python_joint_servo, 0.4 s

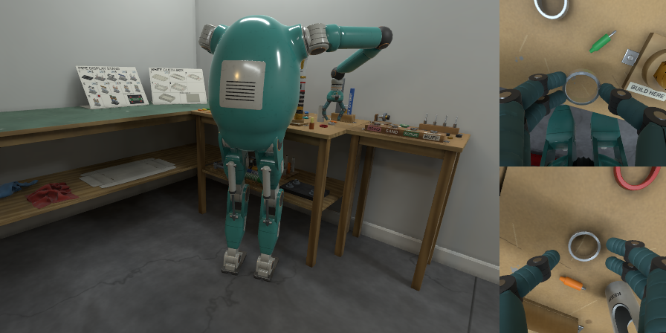R joints 81 79 -98 111 86 -59 -53, 392 -333 821, -1 -1 -100, -21 98 0, 50, tips 0 -34 145, 12 33 147, -12 33 147. L joints 84 28 -78 112 -103 87 4, 320 -19 873, 1 1 -100, -11 -99 -1, 34, tips 0 26 145, 12 -25 146, -12 -25 147. Torso joints 483. Base. Camera -1320 -392 1074, 90 28 -32, 31 -95 3
right.servo_j([1.418, 1.374, -1.719, 1.932, 1.493, -1.026, -0.917])
right.gripper.move(0.050)
right.move_thumb(0.000, -0.034, 0.145)
right.move_index(0.012, 0.033, 0.147)
right.move_middle(-0.012, 0.033, 0.147)
left.servo_j([1.472, 0.490, -1.367, 1.954, -1.796, 1.517, 0.075])
left.gripper.move(0.034)
left.move_thumb(0.000, 0.026, 0.145)
left.move_index(0.012, -0.025, 0.146)
left.move_middle(-0.012, -0.025, 0.147)
torso.move(0.483)
base.move(0.000, 0.000, 0.000)

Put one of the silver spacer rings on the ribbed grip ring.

left.servo_j([1.593, 0.211, -1.337, 1.678, -1.731, 1.543, -0.083])
left.gripper.move(0.019)
left.move_thumb(0.000, 0.018, 0.143)
left.move_index(0.012, -0.018, 0.145)
left.move_middle(-0.012, -0.019, 0.145)
